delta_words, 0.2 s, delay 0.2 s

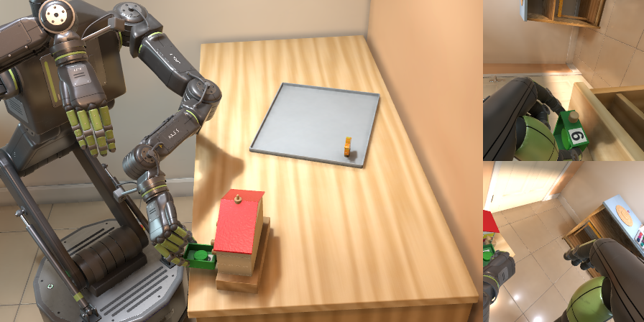R -301 640 944, 0 100 1, 43 1 -90, 96, tips 15 -12 123, 21 106 124, 4 106 125, -13 107 122, -28 104 102. L -158 939 905, 65 75 -12, 18 0 98, 29, tips 15 -16 124, 15 -75 125, 7 -44 63, -10 -42 56, -22 -42 51. Base. Camera 1000, -3 61 79, 100 4 0

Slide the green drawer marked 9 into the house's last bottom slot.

R right 0 L right 13 near 2 tipaway 0 close 15t502476495i503523494m500500500r500500500l501500500 B500500500
